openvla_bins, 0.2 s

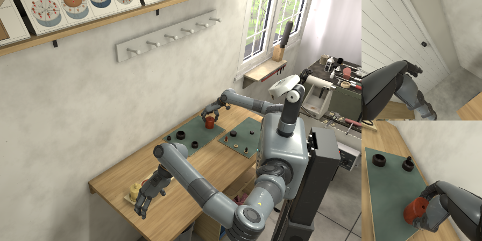R 195 -5 2053, -2 80 60, -100 -7 7, 51, tips 16 13 123, 27 81 125, 6 81 125, -14 43 56. L -111 303 1158, -2 79 61, 74 -40 54, 96, tips 17 13 122, 29 -106 123, 6 -107 125, -18 -107 121. Camera 2169, 2 -80 -60

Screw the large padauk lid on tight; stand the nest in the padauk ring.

127 129 127 127 188 172 95 128 128 128 128 128 128 128 128 128 128 128 128 128 128 128 128 128 128 255 128 128 128 128 128 128 128 128 128 128 128 128
